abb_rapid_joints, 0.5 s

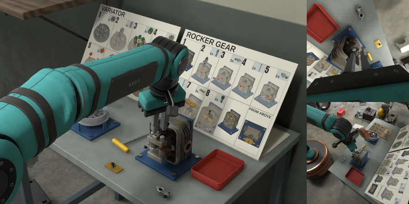R joints -10 5 95 10 71 -59, 725 159 154, 12 19 -97, -92 39 -3, 16. Camera -2 -428 756, 67 56 -49, 64 -77 0
MoveAbsJ [-10.4,5.0,95.2,10.0,71.1,-59.2], vmax, fine, tool0;
g_MoveTo 16.4;

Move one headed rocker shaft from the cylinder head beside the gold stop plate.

MoveAbsJ [-9.0,7.4,94.0,11.3,73.5,-67.1], vmax, fine, tool0;
